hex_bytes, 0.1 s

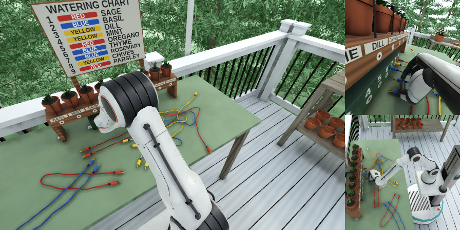R -209 699 698, -8 87 48, 83 -21 52, 0, tips 22 51 155, 26 78 157, 9 65 89, -14 62 78, -31 60 71. Base. Head -33 44. Camera 721, 0 69 72, 100 0 0

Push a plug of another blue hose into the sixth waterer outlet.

8338118217DE7CF864FFF800800800800800800800800800800800800800800800800800800800800
